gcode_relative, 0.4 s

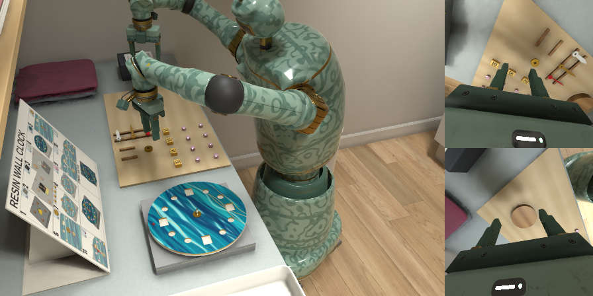R 502 -321 163, 1 0 -100, -92 40 -1, 80. L 560 78 111, -1 2 -100, 34 -94 -2, 44. Base. Camera 676 1110 820, -25 -76 -60, -95 31 1

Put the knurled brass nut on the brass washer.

T2 G91 G1 X8.7 Y-47.4 Z-48.3 A-0.1 B0.2 C2.5 S43.8
